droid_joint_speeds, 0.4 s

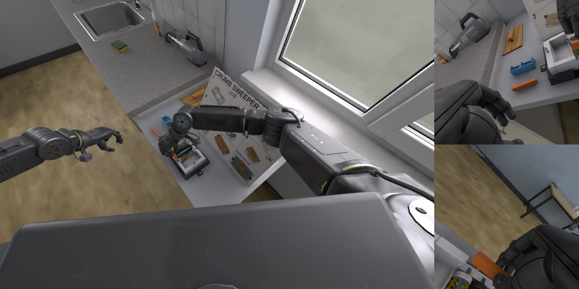R joints 60 4 -89 77 87 -53 -54, 400 158 77, 8 4 -100, -45 89 0, 2, tips 13 32 104, 20 46 105, 6 47 105, -9 35 47, -18 35 42. L joints 98 89 -128 116 70 -26 9, 423 363 133, 0 0 -100, -90 43 -1, 24, tips 13 -21 104, 20 -57 105, 5 -58 105, -8 -34 55, -18 -32 50. Torso joints 850. Base. Head -5 62. Camera 118 -3 651, 47 -4 -88, -9 -100 0

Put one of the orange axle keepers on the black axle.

[-0.08, 0.07, 0.02, 0.06, -0.08, 0.16, 0.03, 1.00, 0.000, 0.000, 0.000, 0.000, 0.000, 0.000, 0.000, 0.000, 0.000, 0.000, 0.000, 0.000, 0.000, 0.000, 0.000, 0.00, 0.00, 0.00, 0.00, 0.00, 0.00, 0.00, 0.70, 0.000, 0.000, 0.000, 0.000, 0.000, 0.000, 0.000, 0.000, 0.000, 0.000, 0.000, 0.000, 0.000, 0.000, 0.000, 0.000, 0.000, 0.000, 0.000, 0.00, 0.00]
